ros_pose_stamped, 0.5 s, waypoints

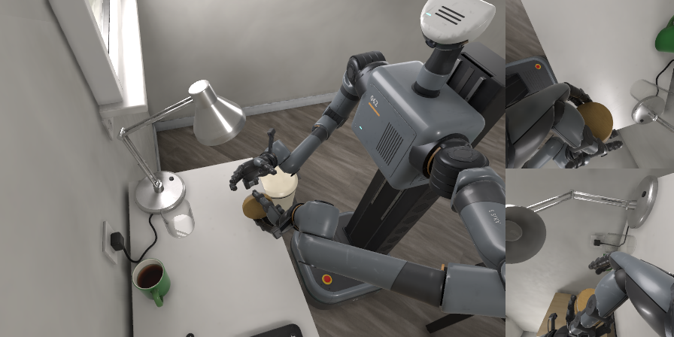R 496 -11 159, 14 85 51, 98 -4 -21, 96, tips 17 -13 122, 29 106 123, 6 107 124, -13 41 66. L 508 83 152, 41 -89 -21, 8 -19 98, 78, tips 17 0 124, 28 -94 125, 6 -94 125, -13 -42 57. Camera 656 491 856, -19 -60 -78, -96 27 2
right_pose: {position: {x: 0.4965, y: -0.0113, z: 0.1591}, orientation: {x: -0.414, y: -0.274, z: -0.589, w: 0.638}}
right_gripper: {position: 0.0960}
right_thumb: {thumb_x: 0.0166, thumb_y: -0.0125, thumb_z: 0.1218}
right_index: {index_x: 0.0291, index_y: 0.1061, index_z: 0.1235}
right_middle: {middle_x: 0.0056, middle_y: 0.1073, middle_z: 0.1243}
right_ring: {ring_x: -0.0131, ring_y: 0.0405, ring_z: 0.0662}
left_pose: {position: {x: 0.5082, y: 0.0831, z: 0.1521}, orientation: {x: 0.759, y: 0.163, z: 0.139, w: 0.615}}
left_gripper: {position: 0.0777}
left_thumb: {thumb_x: 0.0170, thumb_y: 0.0002, thumb_z: 0.1243}
left_index: {index_x: 0.0279, index_y: -0.0939, index_z: 0.1254}
left_middle: {middle_x: 0.0056, middle_y: -0.0939, middle_z: 0.1248}
left_ring: {ring_x: -0.0135, ring_y: -0.0422, ring_z: 0.0571}

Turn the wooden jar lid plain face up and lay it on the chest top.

right_pose: {position: {x: 0.4811, y: -0.0614, z: 0.1549}, orientation: {x: -0.413, y: -0.274, z: -0.589, w: 0.639}}
right_thumb: {thumb_x: 0.0167, thumb_y: -0.0126, thumb_z: 0.1218}
right_index: {index_x: 0.0289, index_y: 0.1056, index_z: 0.1237}
right_middle: {middle_x: 0.0056, middle_y: 0.1067, middle_z: 0.1244}
right_ring: {ring_x: -0.0133, ring_y: 0.0406, ring_z: 0.0661}
left_pose: {position: {x: 0.5189, y: 0.1114, z: 0.1330}, orientation: {x: 0.846, y: 0.047, z: 0.171, w: 0.503}}
left_gripper: {position: 0.0631}
left_thumb: {thumb_x: 0.0178, thumb_y: -0.0172, thumb_z: 0.1252}
left_index: {index_x: 0.0269, index_y: -0.0858, index_z: 0.1262}
left_middle: {middle_x: 0.0056, middle_y: -0.0865, middle_z: 0.1246}
left_ring: {ring_x: -0.0133, ring_y: -0.0415, ring_z: 0.0578}
